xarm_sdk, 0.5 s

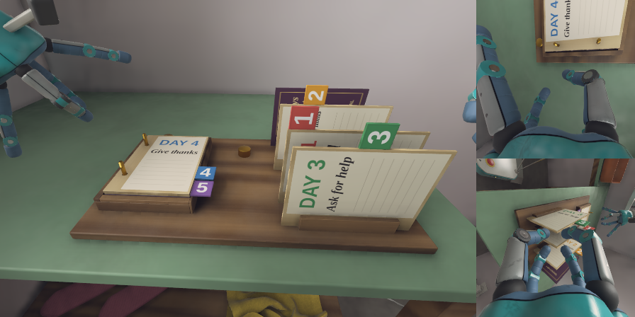R 385 -170 143, -11 73 -68, 63 58 52, 29, tips 0 -21 123, 21 0 123, 0 21 123, -21 0 123. L 425 300 112, 41 -30 -86, -64 -77 -3, 31, tips 0 23 123, 96 0 108, 0 -22 123, -96 0 108. Base. Head 12 34. Camera 164 18 233, 82 17 -55, 20 -98 0
right.set_servo_cartesian([385.1, -170.2, 143.1, 142.3, -31.4, 154.5])
right.set_gripper_position(195)
right.move_thumb(0.0, -21.3, 123.2)
right.move_index(21.0, 0.0, 123.2)
right.move_middle(0.0, 21.0, 123.5)
right.move_ring(-21.1, 0.0, 123.2)
left.set_servo_cartesian([424.8, 300.4, 112.2, -177.9, -30.4, -41.0])
left.set_gripper_position(212)
left.move_thumb(0.0, 22.7, 123.3)
left.move_index(96.3, 0.0, 108.3)
left.move_middle(0.0, -22.1, 122.8)
left.move_ring(-96.3, 0.0, 108.3)
base.move(0.0, 0.0, 0.0)
head.move(11.5, 33.5)

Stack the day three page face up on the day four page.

right.set_servo_cartesian([381.6, -146.1, 121.1, 142.5, -31.5, 154.9])
right.set_gripper_position(87)
right.move_thumb(0.0, -13.2, 120.4)
right.move_index(10.2, 0.0, 118.6)
right.move_middle(0.0, 9.2, 118.9)
right.move_ring(-10.3, 0.0, 118.6)
left.set_servo_cartesian([424.8, 300.5, 112.1, -177.9, -30.3, -40.9])
left.set_gripper_position(214)
left.move_thumb(0.0, 22.6, 123.2)
left.move_index(97.4, 0.0, 108.2)
left.move_middle(0.0, -22.4, 122.9)
left.move_ring(-97.4, 0.0, 108.2)
